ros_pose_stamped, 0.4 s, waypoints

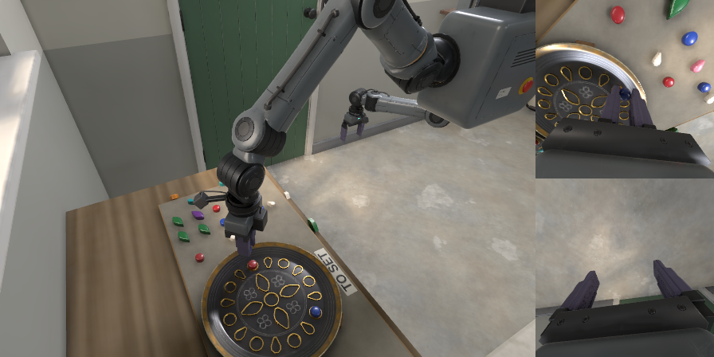R 529 -81 577, 0 0 -100, 0 100 0, 94. L -58 760 850, 1 0 -100, 70 -71 0, 20. Base. Camera -474 922 1410, 68 -36 -64, -47 -88 -1
right_pose: {position: {x: 0.5286, y: -0.0811, z: 0.5771}, orientation: {x: 0.000, y: 1.000, z: 0.000, w: 0.000}}
right_gripper: {position: 0.0940}
left_pose: {position: {x: -0.0578, y: 0.7601, z: 0.8498}, orientation: {x: 0.925, y: 0.379, z: 0.002, w: 0.002}}
left_gripper: {position: 0.0198}
base: {forward: 0.0000, left: 0.0000, turn_left: 0.000}

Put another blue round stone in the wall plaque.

right_pose: {position: {x: 0.5285, y: -0.0811, z: 0.5770}, orientation: {x: 0.000, y: 1.000, z: 0.000, w: 0.000}}
left_pose: {position: {x: -0.0983, y: 0.8149, z: 0.8402}, orientation: {x: 0.926, y: 0.379, z: 0.002, w: -0.001}}
left_gripper: {position: 0.0172}
base: {forward: 0.0001, left: -0.0001, turn_left: 0.000}
